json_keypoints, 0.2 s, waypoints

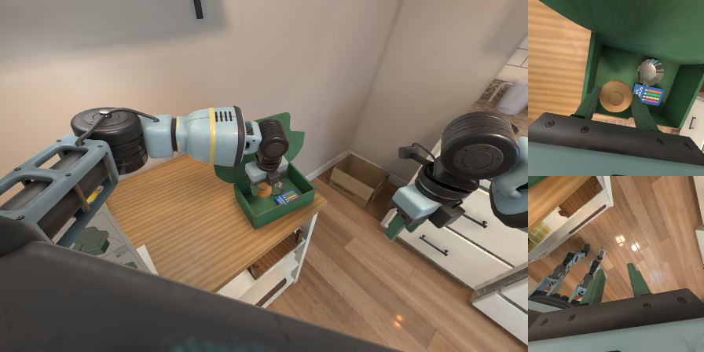R 386 -190 225, 1 0 -100, 57 -82 0, 40. L 520 137 116, 13 13 -98, 70 -71 -1, 54. Base. Head 15 44. Camera 97 21 592, 69 19 -70, 26 -97 0
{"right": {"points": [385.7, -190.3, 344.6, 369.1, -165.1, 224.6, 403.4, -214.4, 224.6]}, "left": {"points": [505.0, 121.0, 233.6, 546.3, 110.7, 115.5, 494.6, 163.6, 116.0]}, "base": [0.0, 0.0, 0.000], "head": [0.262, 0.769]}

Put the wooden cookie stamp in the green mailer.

{"right": {"points": [385.5, -190.2, 344.7, 369.0, -165.0, 224.7, 403.3, -214.4, 224.7]}, "left": {"points": [530.3, 146.4, 224.6, 569.2, 138.6, 106.5, 522.2, 186.5, 106.9]}, "base": [0.0, -0.1, 0.000]}
